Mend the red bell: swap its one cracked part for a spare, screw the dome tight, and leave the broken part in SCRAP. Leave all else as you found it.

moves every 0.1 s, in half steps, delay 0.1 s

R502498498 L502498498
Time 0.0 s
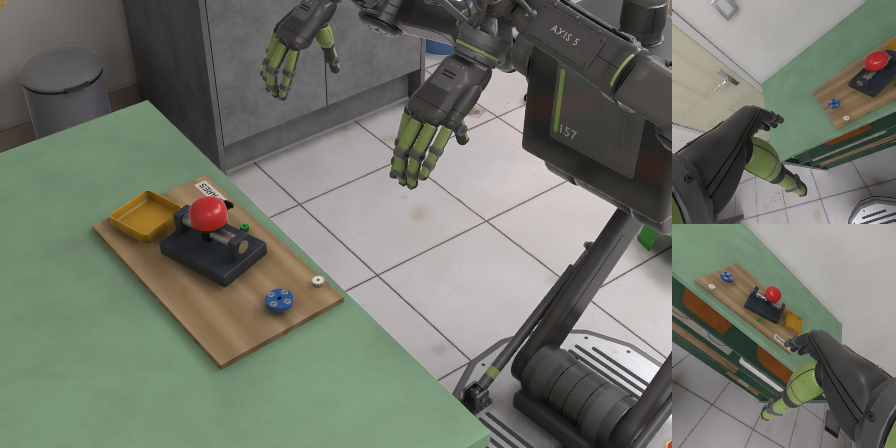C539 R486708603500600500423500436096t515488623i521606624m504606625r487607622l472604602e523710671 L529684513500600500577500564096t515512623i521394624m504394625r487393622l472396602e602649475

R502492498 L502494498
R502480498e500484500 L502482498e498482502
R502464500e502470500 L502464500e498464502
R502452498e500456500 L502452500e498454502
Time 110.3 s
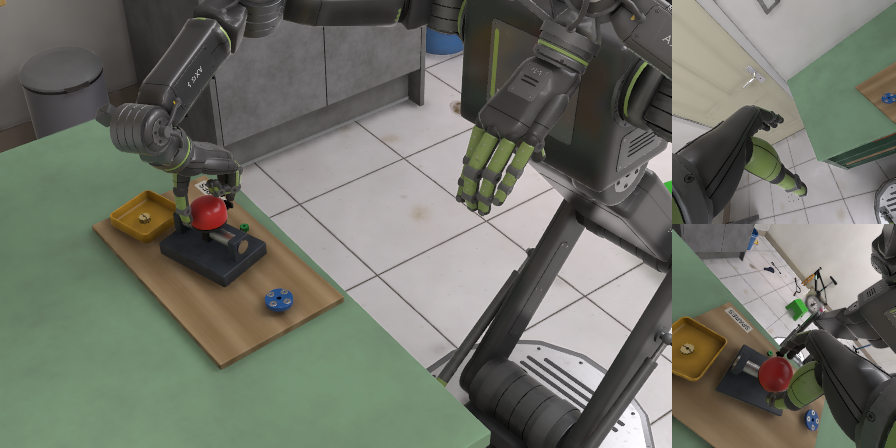C539 R448725542500600500557500582065t515506625i524587625m506587625r490540566l479539559e469660584 L545662472500600500577500564096t515512623i521394624m504394625r487393622l472396602e623642447

R500498502502388500500
R500498502500388500500
R502498502500388500500e500466536
R502498502502390500500
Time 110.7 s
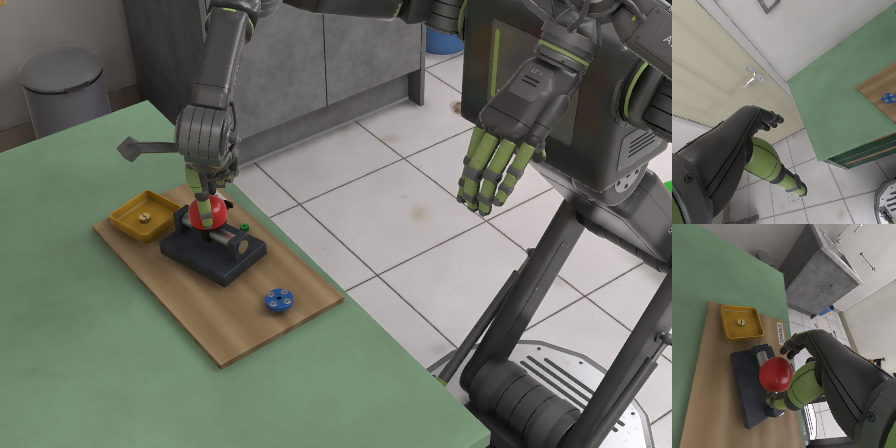C539 R448724542500600500476500597065t515506625i524587625m506587625r490540566l479539559e470653587 L545662471500600500577500564096t515512623i521394624m504394625r487393622l472396602e623642447

R502498502502392500500
R502500502500388500500
R502498502500390500500
R502498502500390500500e499512601
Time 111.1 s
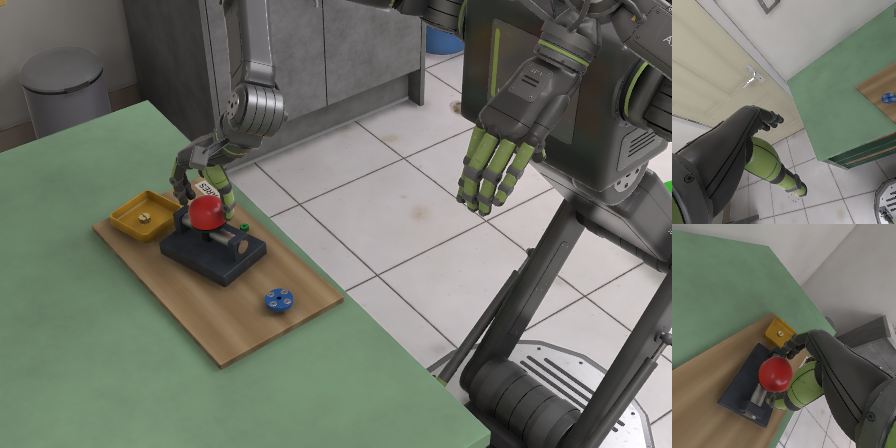C539 R448725542501600500412500548065t515506625i524587625m506587625r490540566l479539559e469648599 L545662471500600500577500564096t515512623i521394624m504394625r487393622l472396602e623642447

R502500502500390500500
R502500502500390500500e507546615
R500500502500392500500
R497502504500398500500
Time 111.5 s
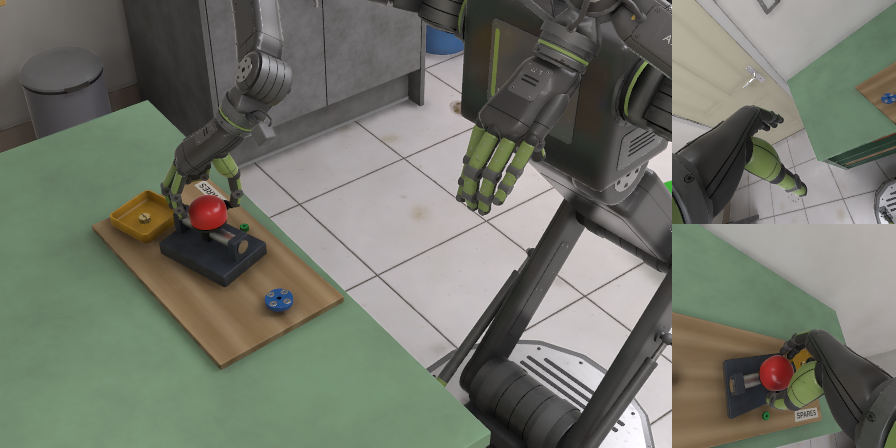C539 R449724542501600501405501469065t515506625i524587625m506587625r490540566l479539559e470653622 L545662472500600500577500564096t515512623i521394624m504394625r487393622l472396602e623642447

R500502502498410500500
R500504500498426500500e513526543
R500502500498454500500
R498500500498482500500
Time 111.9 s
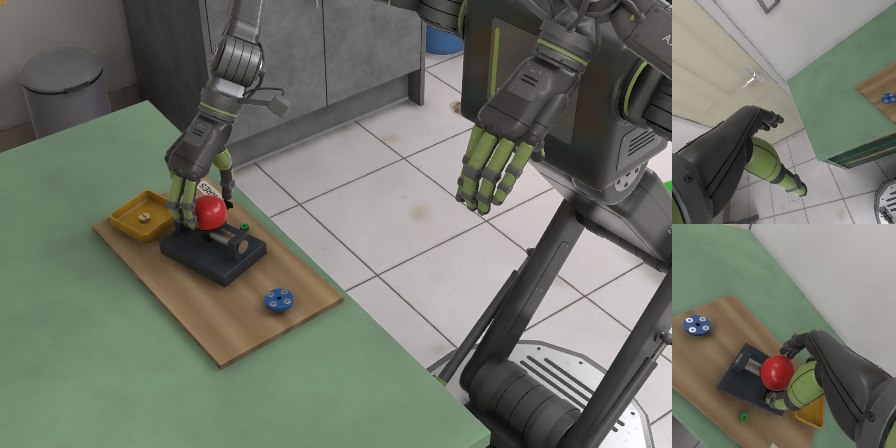C539 R449726542500600500440501420065t515506625i524587625m506587625r490540566l479539559e473659636 L545662472500600500577500564096t515512623i521394624m504394625r487393622l472396602e623642447

hold
hold
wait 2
R504498503
R504500503
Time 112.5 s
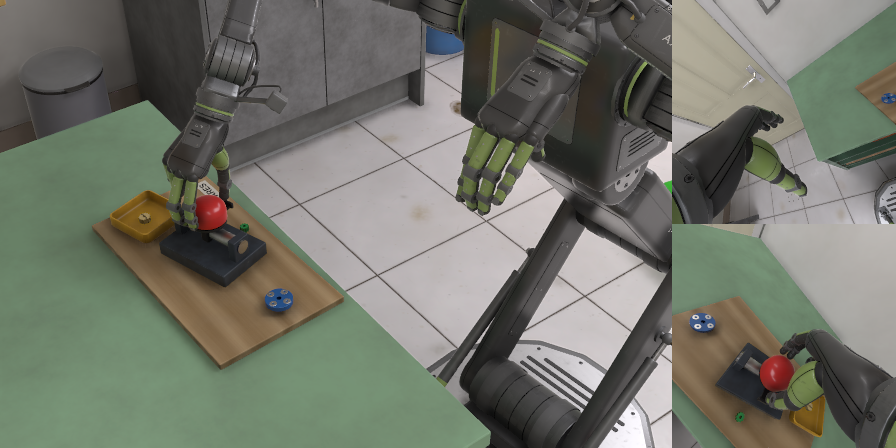C539 R448726542501600500443500418065t515506625i524587625m506587625r490540566l479539559e473660637 L545662472500600500577500564096t515512623i521394624m504394625r487393622l472396602e623642447

hold
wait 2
Rt500505500i500495500m500495500
R502498498
R502498498502502500500i500495500m500495500
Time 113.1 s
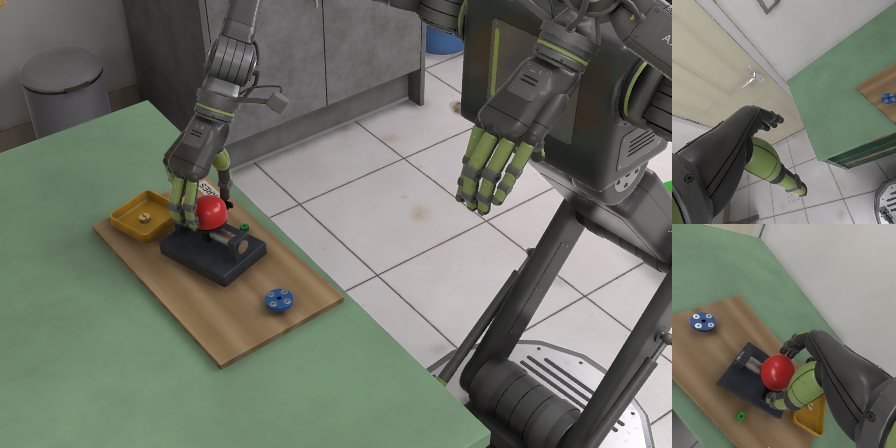C539 R448726543501600500443500418064t515507625i524586625m506586625r490540566l479539559e474660637 L545662472500600500577500564096t515512623i521394624m504394625r487393622l472396602e623642447

Rt500504500i500495500m500495500
R502498500500508500500t500504500i500499500m500495500
R502498502500520500500t500504500m501500500
R504498503500550500500i499498500m500498500e491510482
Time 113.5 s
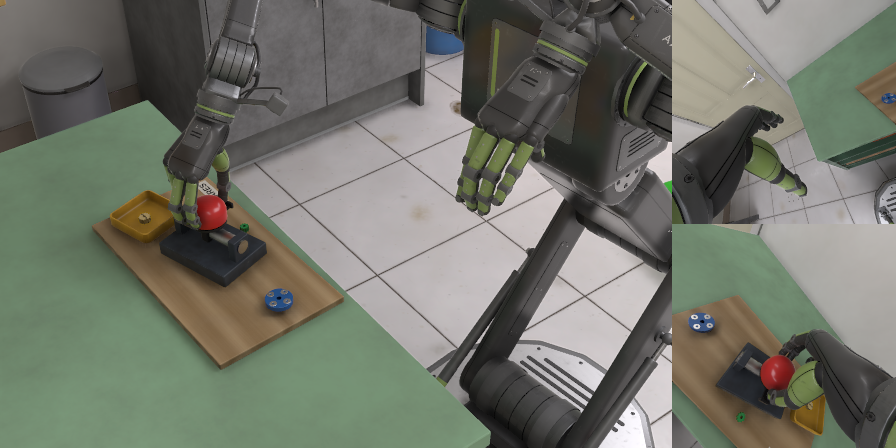C539 R448726542501600500441501419054t515512625i524581625m506580626r490540566l479539559e473660636 L545662472500600500577500564096t515512623i521394624m504394625r487393622l472396602e623642447

R502498502500578500500t501511499i499493500m500494499r500501498l500500498
R502498500500598502500t501518497i499489499m499489497r500500497
R502498498500608502500t501519497i499488499m499489497l501500497
R502498498500612500500t501520496i499487498m500488497r500500497
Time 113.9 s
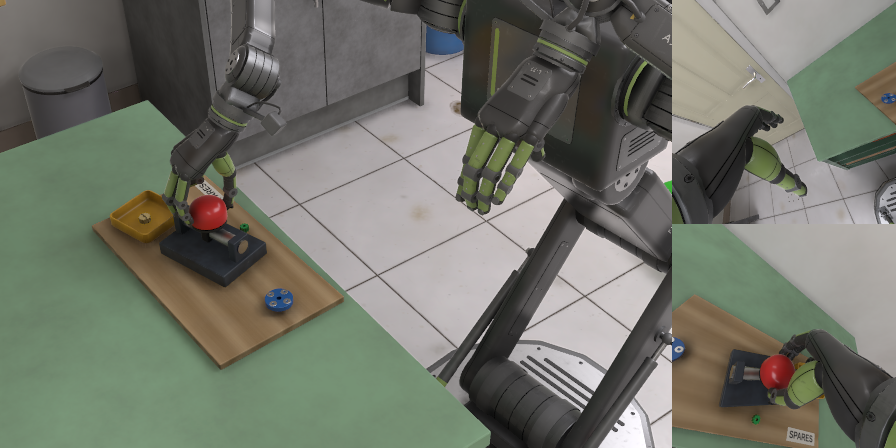C539 R448726543501600500409501459052t516514624i524581626m506580625r490540564l479539558e470660629 L545662472500600500577500564096t515512623i521394624m504394625r487393622l472396602e623642447

R502496500500612500500m500489498r500500497l501501498e485484388
R502496500500614500500t502521497i499489499r500500497l501501498
R502496500500612500500r500500497l500500498e499492400
R502496500500612500500l500500498e506486406
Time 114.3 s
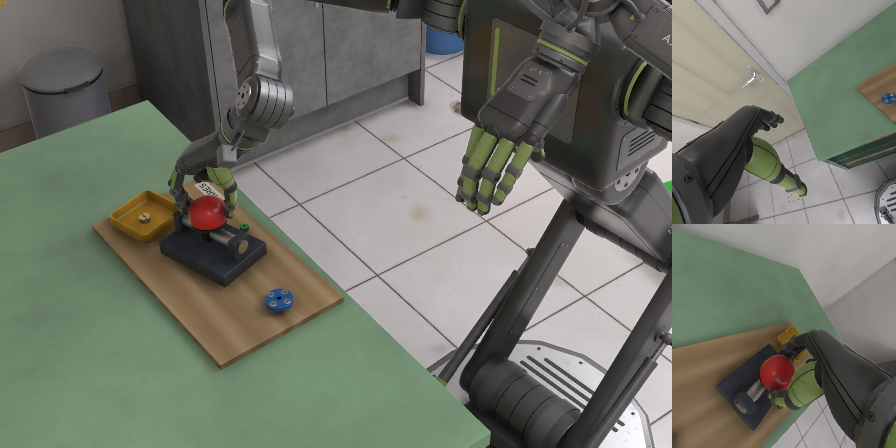C539 R448726542500600500408501540051t515513624i524579625m506579625r490540561l479540555e467658607 L545662472500600500577500564096t515512623i521394624m504394625r487393622l472396602e623642446

R502496500500612500500r500501497l500500498e513476413
R500496500500614500500e515486425
R500496500498614500500e513498439
R500496500498612500500r499501499l500501499e509508457
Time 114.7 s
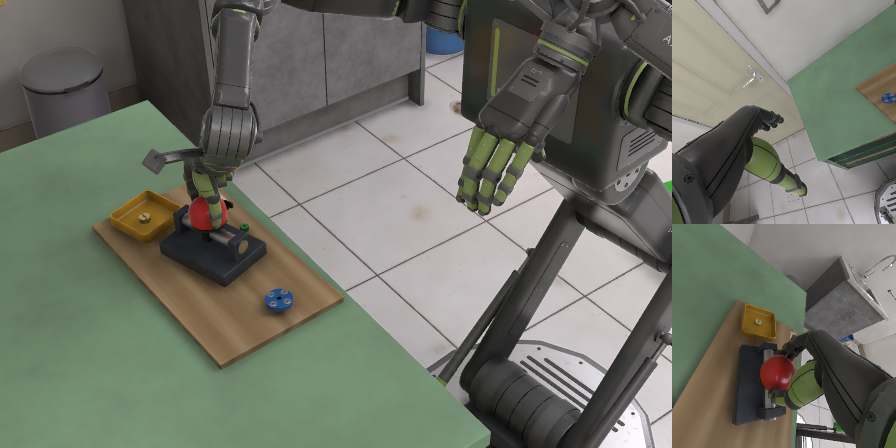C539 R448726542500600500468500595051t515513624i524580626m506579625r491541558l479540553e469655589 L545662471500600500577500564096t515512623i521394624m504394625r487393622l472396602e623642447

R500496502498612500500
R500496502498612500500
R500496502498612500500r500501499l500501499
R500496502498612500500
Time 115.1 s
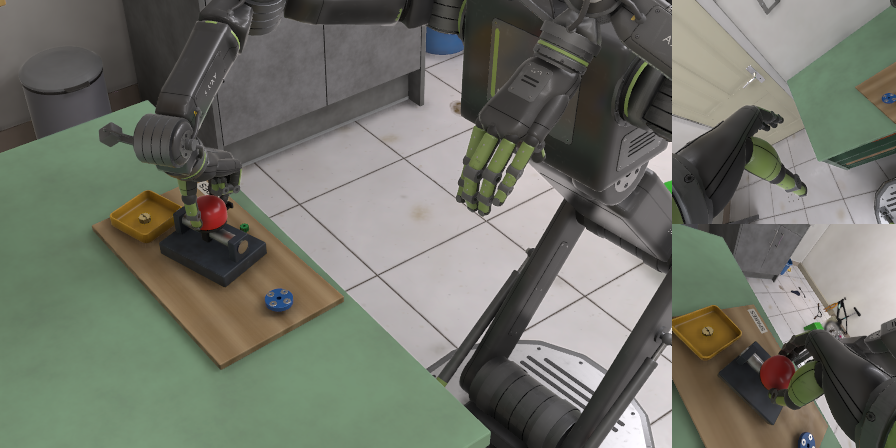C539 R448726542500600501548500588051t515513624i524580626m506579625r490542557l479541552e469659583 L545662471500600500577500564096t515512623i521394624m504394625r487393622l472396602e623642447

R500496502498612500500
R499496504498612500500e488504559
R499498504498612500500
R499498504498614500500
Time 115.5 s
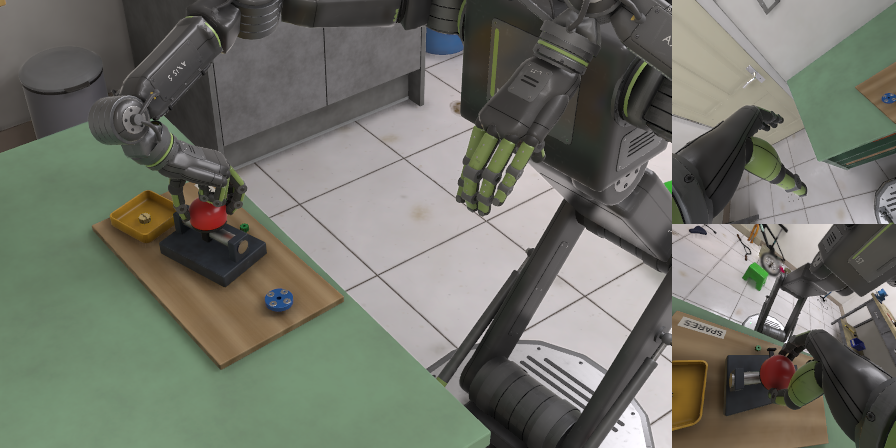C539 R448726542500600501597499524051t515513624i524580626m506579625r490542556l478542551e467662590 L545662472500600500577500564096t515512623i521394624m504394625r487393622l472396602e623642447

R499496504498612502500
R499498504498612502500
R499498504498610500500
R502498502498594500500
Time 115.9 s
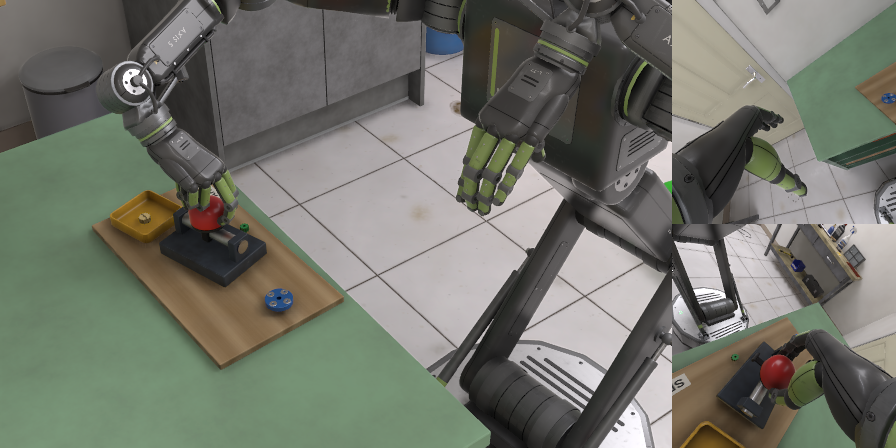C539 R448726542500600501583500444051t515514624i524580626m506579625r490542556l478542551e466661612 L545662472500600500577500564096t515512623i521394624m504394625r487393622l472396602e623642446

R502498502498572502500
R502498502498540502500
R502498502498514502500
hold
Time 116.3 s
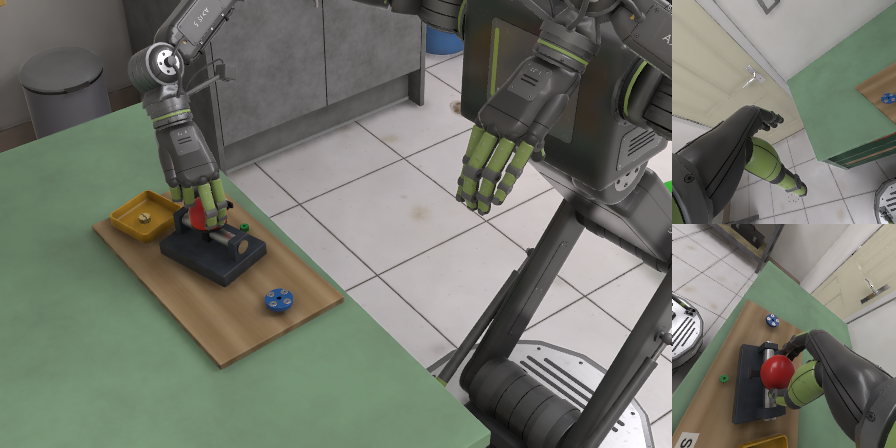C539 R448726542501600500543500410051t515514624i524580626m506579625r490542556l478542551e469660626 L545662472500600500577500564096t515512623i521394624m504394625r487393622l472396602e623642446

hold
Rt502516498i499491499m500492498r500501500
Rt501505500i500497500m500497500r500501500
R502494502500498500500t500499500i500501500m500501500r500499500
R502492502500496500500t500497500i500503500m500503500r500499500
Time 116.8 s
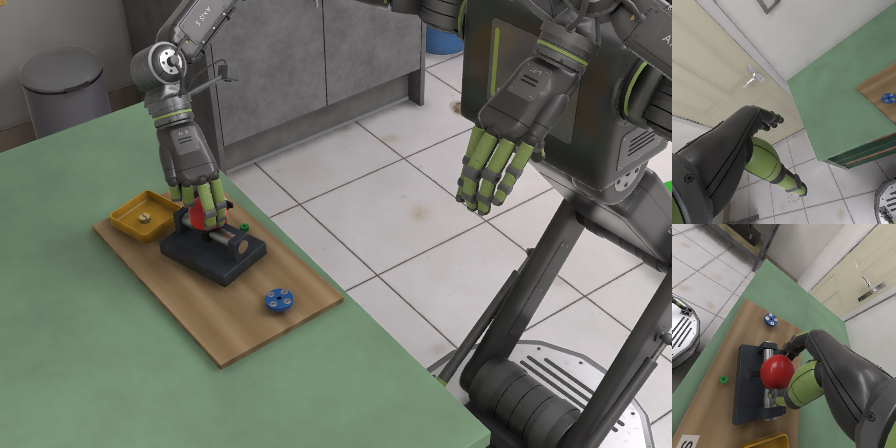C539 R448726542501600500542500409053t515513625i524581626m506580626r490543556l478542551e470660627 L545662472500600500577500564096t515512623i521394624m504394625r487393622l472396602e623642446

R502490500500490500500t500495500i500505500m500505500
R502490500500480502500t500493500i500506500m500506500r500499504l500498504
R504492501500452502500t500496500i500504500l500499503
R504494501500422500500i500501500r500499507l501498506
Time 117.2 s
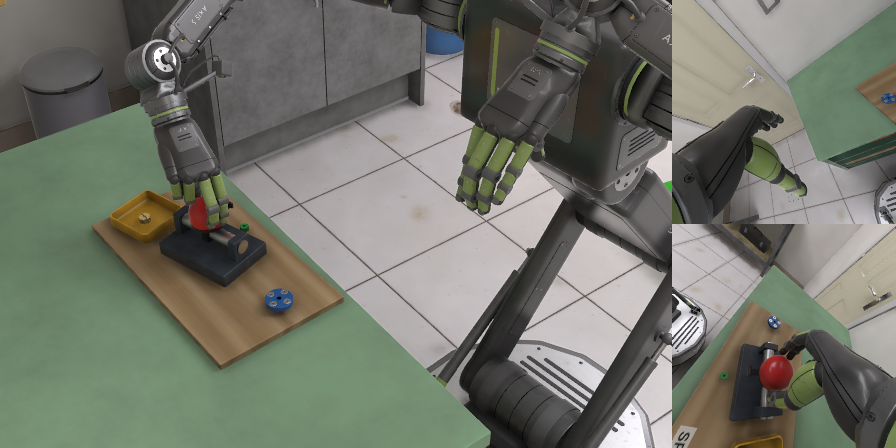C539 R448725543500600500553500415064t515507625i524587626m506586626r490541558l478540553e469660625 L545662472500600500577500564096t515512623i521394624m504394625r487393622l472396602e623642446

R502496498502402500500
R502498498502392500500m500500499r500500504l500500503
R502496498500390500500l500500502
R504496501500388500500r500500502l500500502
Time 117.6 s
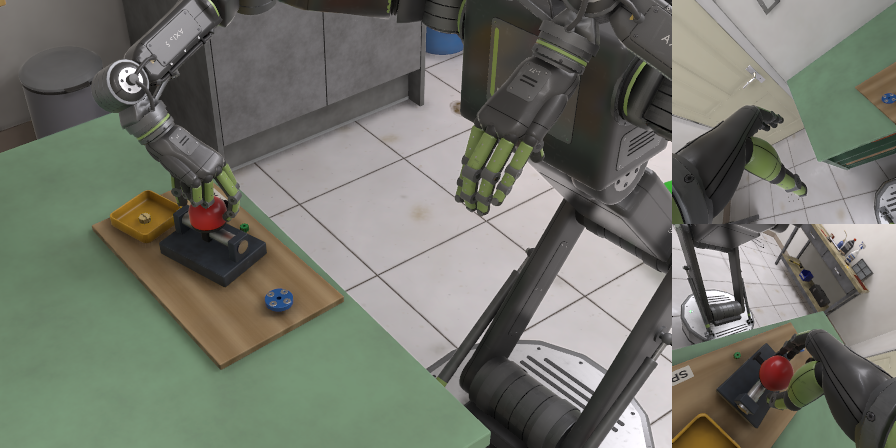C539 R448725542500600500596499472066t515507625i524587626m506587625r490541564l478540558e466662607 L545662472500600500577500564096t515512623i521394624m504394625r487393622l472396602e623642447

R504496501502388502500e511496402
R504498501502388502500
R502496500502388502500
R502498502502388502500
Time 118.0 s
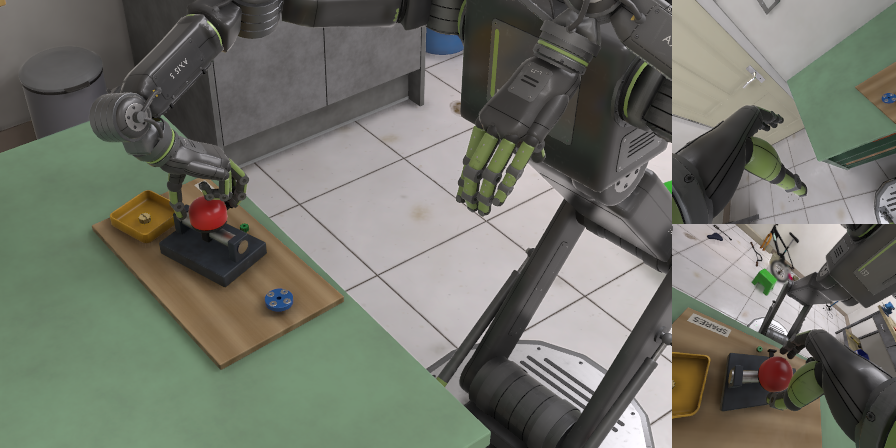C539 R448725542501600499585500552066t515506625i524587626m506587625r490541566l479539559e468662588 L545662472500600500577500564096t515512623i521394624m504394625r487393622l472396602e623642447

R502498502502388502500
R502496502502388502500e507466495
R500498502502388500500
R500498502502388500500
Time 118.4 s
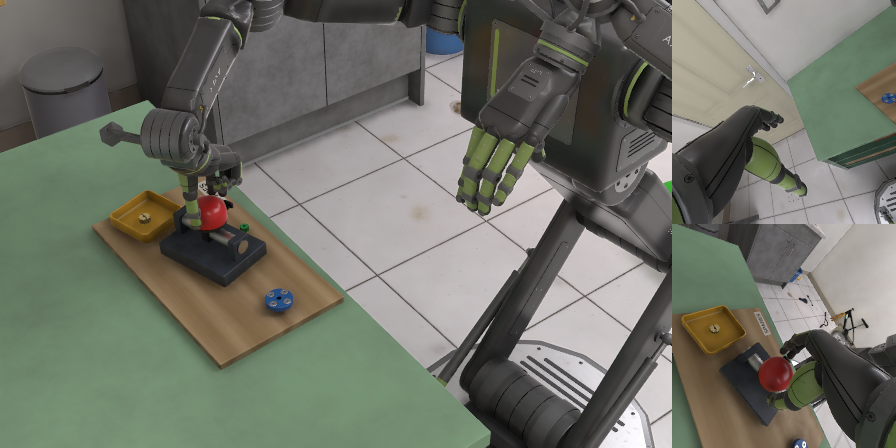C539 R448724542500600500518500598066t515506625i524587626m506587625r490541566l479539559e469657584 L545662472500600500577500564096t515512623i521394624m504394625r487393622l472396602e623642447

R502498502500390500500
R502498502500390500500
R502498502500390500500
R502498502500390500500e500476571
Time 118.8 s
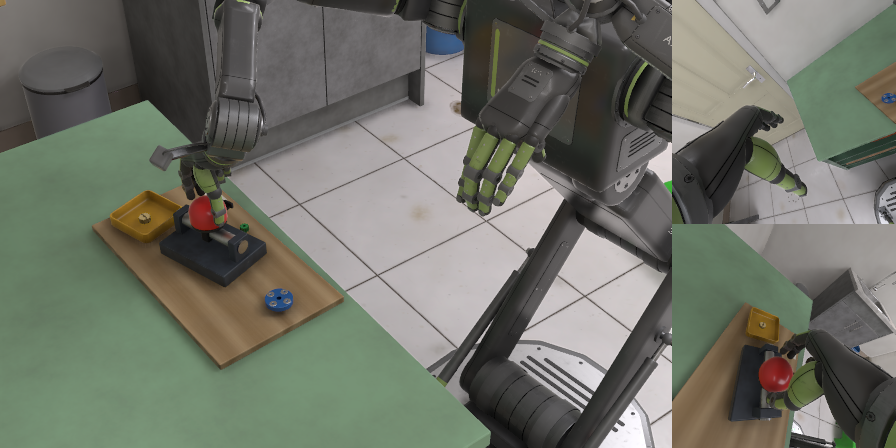C539 R448725542500600500439500580066t515506625i524587626m506587625r490541566l479539559e469651592 L545662472500600500577500564096t515512623i521394624m504394625r487393622l472396602e623642447

R502498502500390500500
R502500502500390500500
R502500502500390500500e502530608
R500500502500390500500
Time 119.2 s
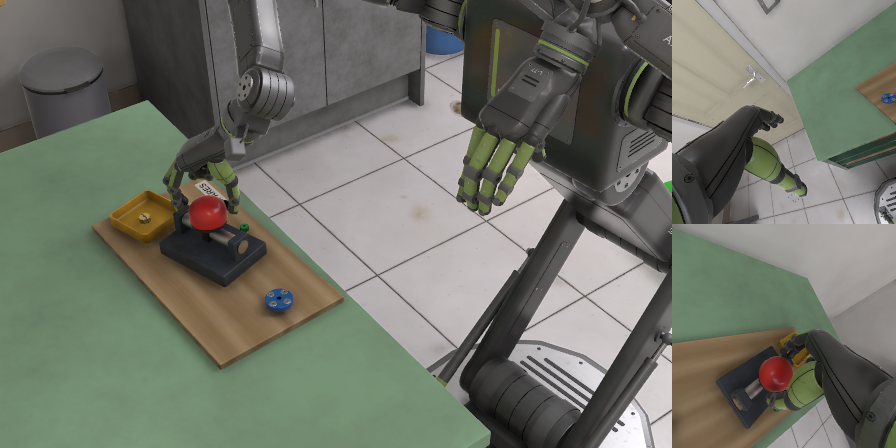C539 R449725542501600500400501509066t515506625i524587626m506587625r490541566l479539559e469649610 L545662472500600500577500564096t515512623i521394624m504394625r487393622l472396602e623642447

R500500502500394500500
R502502502500398500500
R500504502500410502500
R498504502498426502500e513530545
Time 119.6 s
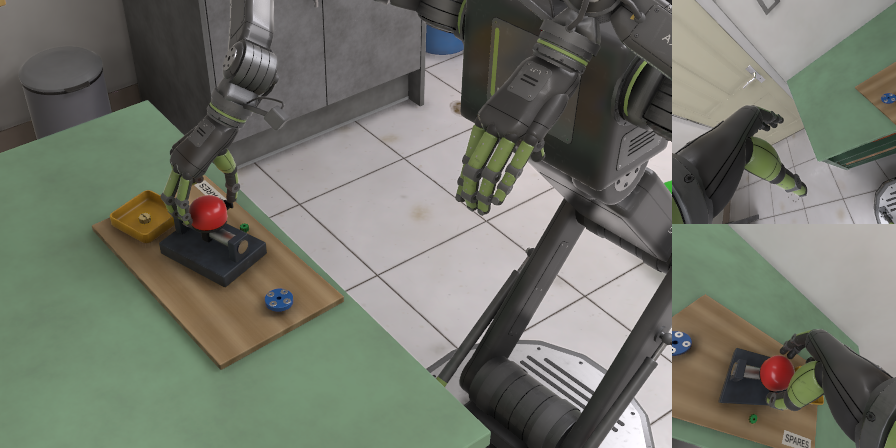C539 R449725542501600501423501436066t515506625i524587626m506587625r490541566l479539559e472655631 L545662472500600500577500564096t515512623i521394624m504394625r487393622l472396602e623642446

R498502500498454500500
R500500502498482500500
hold
hold
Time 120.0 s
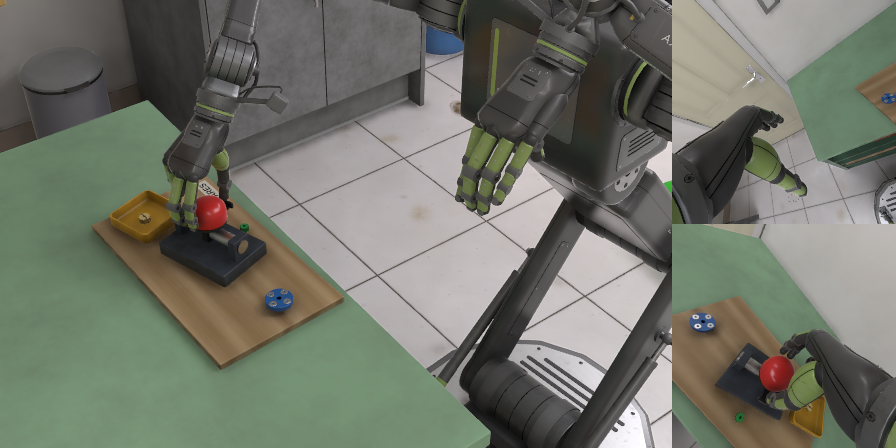C539 R448726542500600499444500417066t515506625i524587626m506587625r490541566l479539559e473659637 L545662472500600500577500564096t515512623i521394624m504394625r487393622l472396602e623642447

R502500500t500503500i500498500m500497501
R504502501502502500500t500504500i500497500m500495501
Rt500504500i500497500
R502498500500504500500t500504500i500497500m500495500
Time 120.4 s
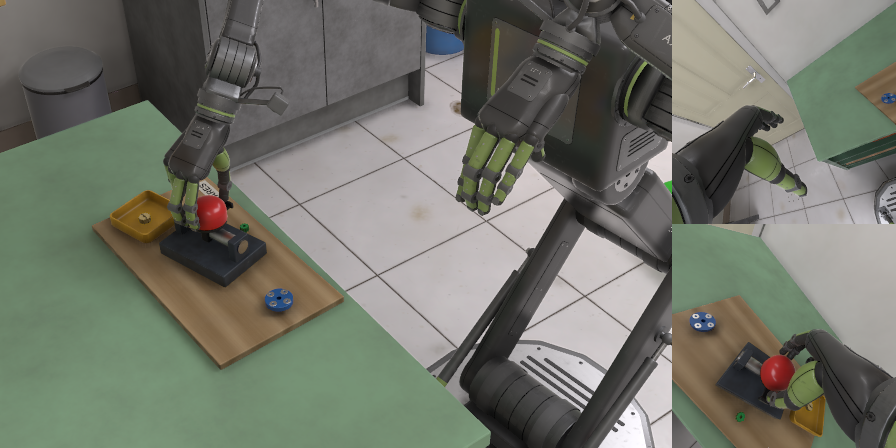C539 R449726542500600500443500418060t515509625i524585626m506584626r490541566l479539559e473660637 L545662472500600500577500564096t515512623i521394624m504394625r487393622l472396602e623642447

R502498502500510500500t500504500i500496500m500495500
R502498502500520500500t500504500i500496500m500494500
R504498501500548498500t500504500i500496500m500500499e491506482
R504498501500576498500t500503500i500499500m500497499
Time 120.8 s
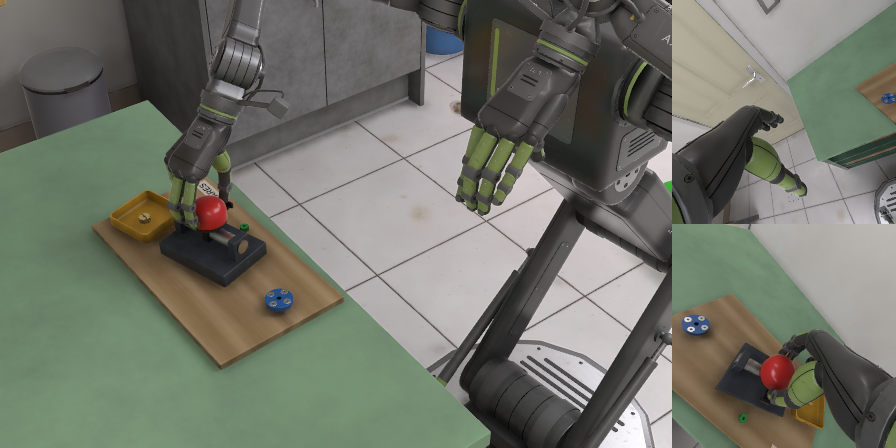C539 R448726542500600500434500425054t515512625i524582626m506581626r490541566l479539559e473659636 L545662472500600500577500564096t515512623i521394624m504394625r487393622l472396602e623642447

R502498500500598500500t501510499i499495499m500493498r500500498l500500498
R502498500500610502500t502518498i499491499m500489498r500500497l501500497
R502496500500612502500t501520497i499490499m500489498
R502496500500612500500t501521497i499489499m500488498r500500497l501501497e485486388
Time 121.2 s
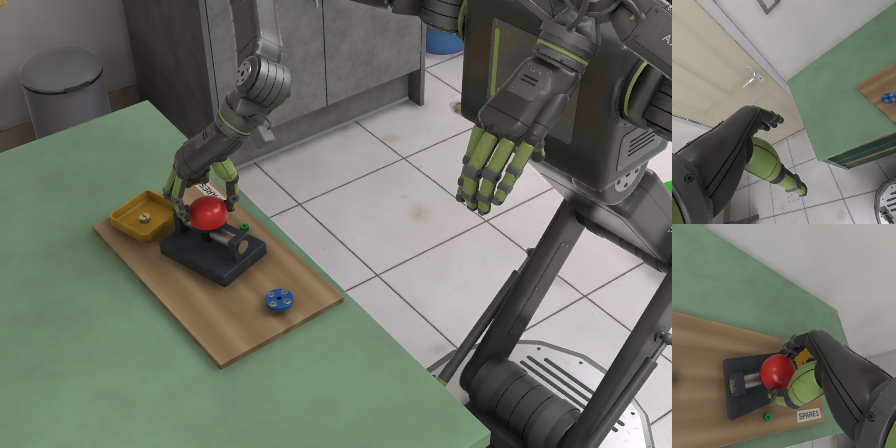C539 R448726542501600499401501489052t515514625i524581625m506580625r490541564l479539557e469659623 L545662472500600500577500564096t515512623i521394624m504394625r487393622l472396602e623642447

R502496500502612500500r500500497e493484389
R502496500502614500500i499490499l500500498
R502496500500612500500t501522496r500500497l500500498e505492410
R502496500500612500500e512482417
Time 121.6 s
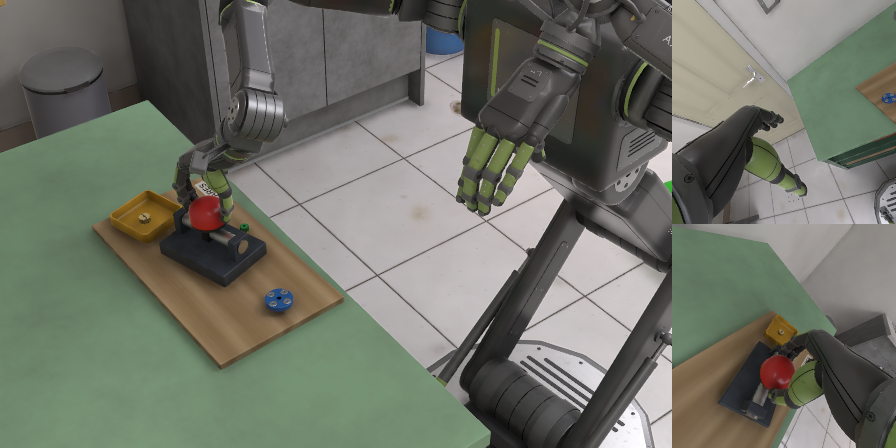C539 R449727542501600500425500566051t515514625i524580626m506579626r490540561l479540554e467657602 L545662471500600500577500564096t515512623i521394624m504394625r487393622l472396602e623642447

R502494500500610500500t502522496r500501497l500501498e515482425
R500494502500612500500
R500494502500612502500
R500494502498610502500t502521496r499501498l500501499
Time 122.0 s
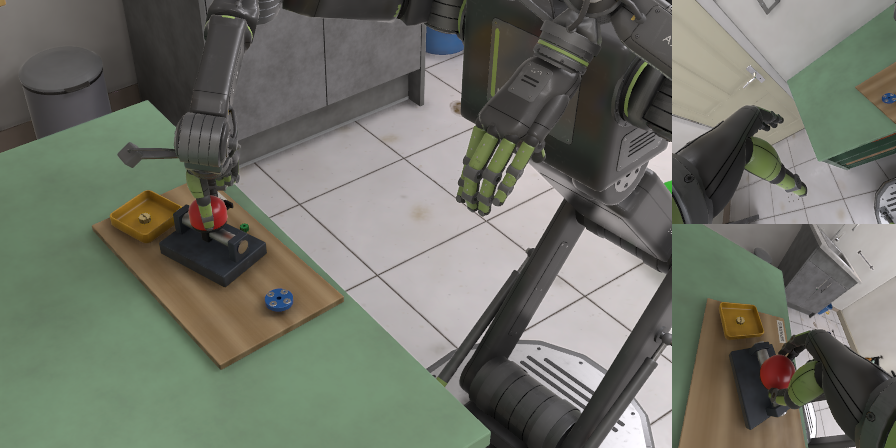C539 R448727542501600500499500600051t515514625i524580626m506579626r491541558l479541552e469655586 L545662471500600500577500564096t515512623i521394624m504394625r487393622l472396602e623642447

R502494502498610500500
R501496504498612500500e496522501
R499496504500610500500
R501494504500612500500
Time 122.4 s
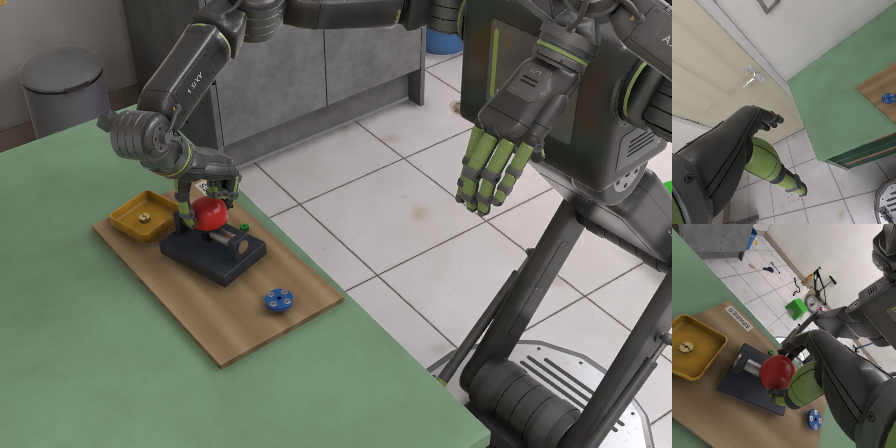C539 R448727542500600500573499568051t515514624i524580626m506579626r490542556l478542551e469662584 L545662472500600500577500564096t515512623i521394624m504394625r487393622l472396602e623642447

R501496504498612500500
R501496504498610502500
R501496504498610502500
R501496504498614500500
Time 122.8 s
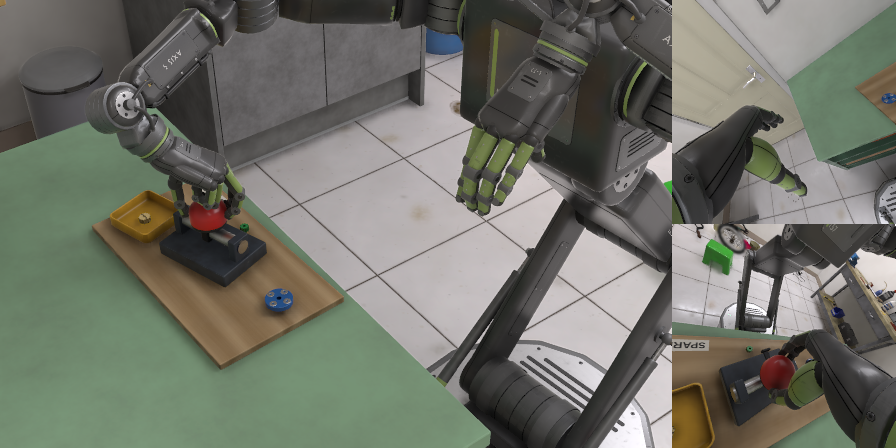C539 R448727542500600501600500493051t514513624i524579626m506579626r490542556l478542551e466664596 L545662472500600500577500564096t515512623i521394624m504394625r487393622l472396602e623642447

R501496504498612500500
R502496502500608502500
R502496502500594502500
R502496502498572502500
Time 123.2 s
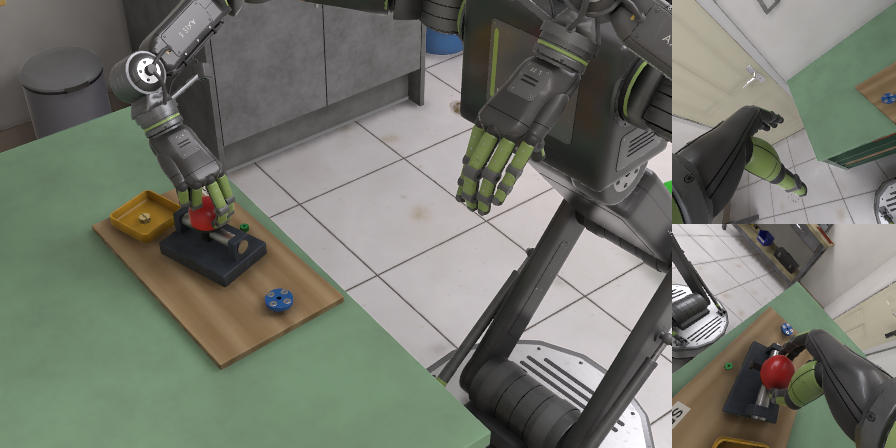C539 R448726542501600501563501422051t514514624i524580626m506579626r490542556l478542551e467663618 L545662472500600500577500564096t515512623i521394624m504394625r487393622l472396602e623642447

R504496503498540502500
R504496501498514502500
Rt504521497i498490499r500501500
hold
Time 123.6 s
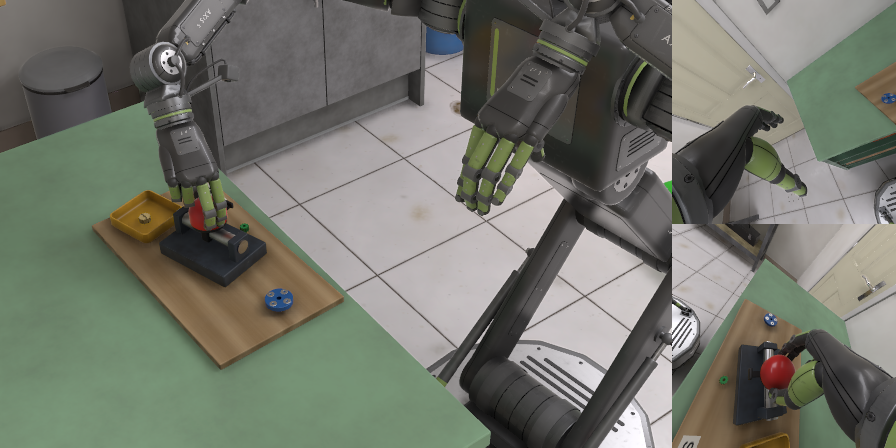C539 R448726542501600500541499409051t514514624i524580626m506579626r490542556l478542551e469662627 L545662472500600500577500564096t515512623i521394624m504394625r487393622l472396602e623642447

hold
hold
Rt501511499i499495500m500494499
R504496503500498500500t499500500i501500500m500499500
R504492503t500498500i500502500m500502500
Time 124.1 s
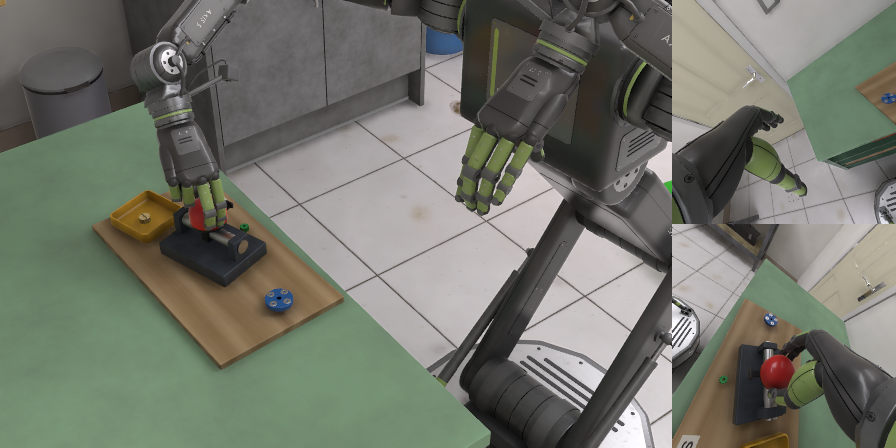C539 R448726542501600500542500409052t515513625i523580626m506580626r490543556l478542551e470662628 L545662472500600500577500564096t515512623i521394624m504394625r487393622l472396602e623642447

R502490502500496500500t500496500i500504500m500504500
R502490500500490502500t501493500i500507500m500507500r500499502l500499501
R502492500500480502500t500494500m501507499r500498504l500498504
R502494500502452500500t500497499i500502499m501504499r500499503l500499503
